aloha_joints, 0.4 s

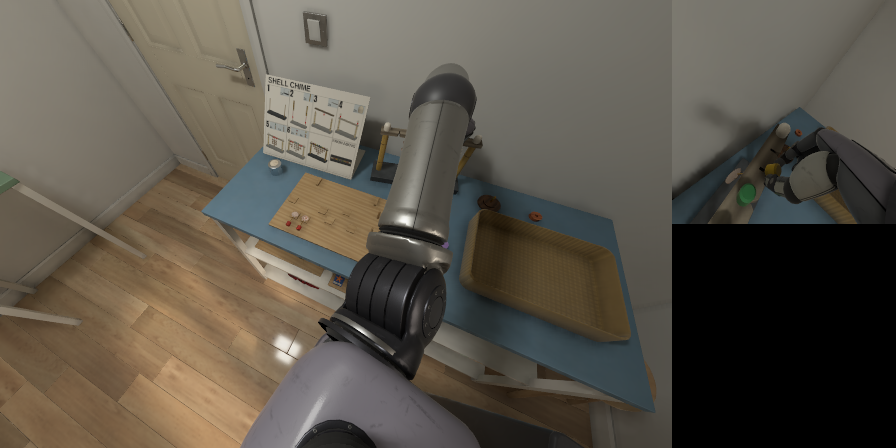R joints 147 60 -61 52 141 50 -64, 131 -780 1026, 10 -31 -95, -95 -32 0, 4, tips 13 27 104, 13 51 106, 6 36 58, -9 35 51. Torso joints 831. Base. Head -55 58. Camera 89 -60 1490, 30 -43 -85, -82 -57 0
[2.564, 1.042, -1.062, 0.910, 2.455, 0.874, -1.119, 0.05, 0.013, 0.027, 0.104, 0.013, 0.051, 0.106, 0.006, 0.036, 0.058, -0.009, 0.035, 0.051, 0.831, 0.000, 0.000, 0.000, -0.961, 1.011]

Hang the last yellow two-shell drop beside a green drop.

[2.468, 1.119, -0.946, 0.749, 2.426, 0.935, -1.153, 0.00, 0.014, 0.033, 0.103, 0.014, 0.045, 0.104, 0.006, 0.036, 0.058, -0.009, 0.035, 0.051, 0.831, 0.000, 0.000, 0.000, -0.960, 1.011]
